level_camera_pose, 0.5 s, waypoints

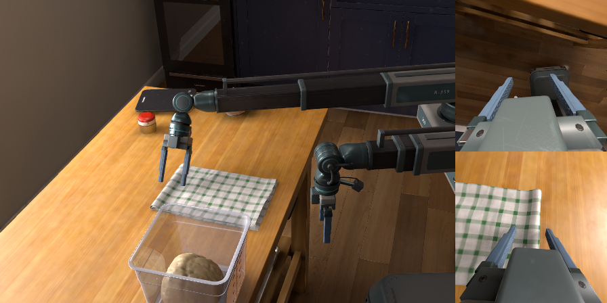R -235 1018 1340, -20 80 -56, -94 0 34, 64. L 205 1064 1147, 0 100 0, 2 0 100, 80. Camera 1944, -4 57 82, 100 6 0
R441754585480580444406500534064 L551766537500600500502500600080

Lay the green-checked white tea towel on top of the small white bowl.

R441757585480580444406500534064 L551768537500600500502500600080
